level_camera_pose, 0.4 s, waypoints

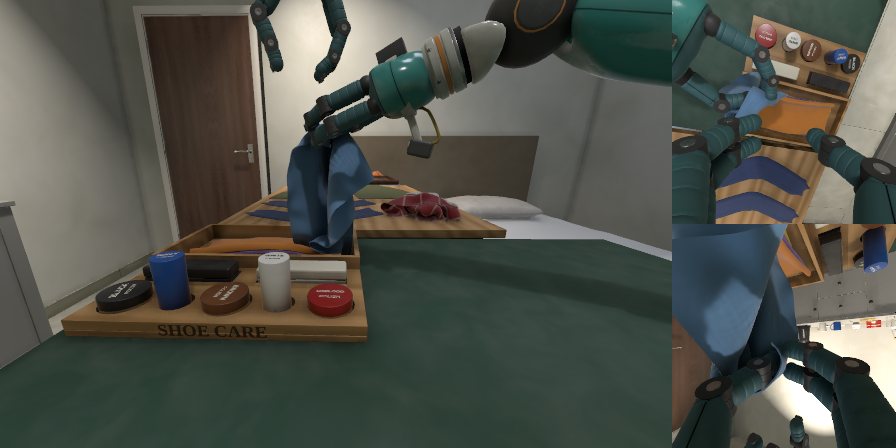R -23 -30 362, -84 37 40, -43 1 -90, 0, tips 0 -8 145, 12 6 145, -12 6 145. L -48 -119 380, -11 99 -2, -98 -11 -18, 41, tips 0 29 146, 12 -28 147, -12 -29 147. Base. Head 0 15. Camera 986, 0 26 97, 100 0 0
R494493340416537540457501410000t500500500i500500500m500500500 L488470345489599498402489482041t500500500i500500500m500500500 B500500500 E500500

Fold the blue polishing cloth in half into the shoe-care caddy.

R494492341t500501499i500499499m500499499 L487470345490599498402489483041
